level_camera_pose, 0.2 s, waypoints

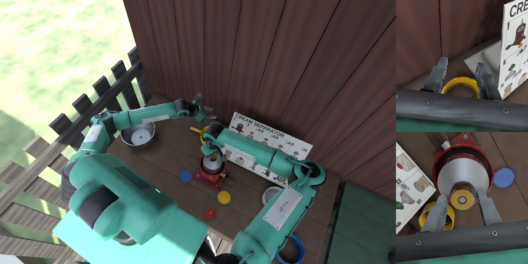R 56 982 476, 2 100 0, -82 1 -57, 44. L 61 997 742, 78 57 26, 32 0 -95, 43. Base. Camera 1227, -2 85 53, 100 2 0
R514746369502600500418501443044 L515749436578557526532500405043 B500500500

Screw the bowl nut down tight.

hold
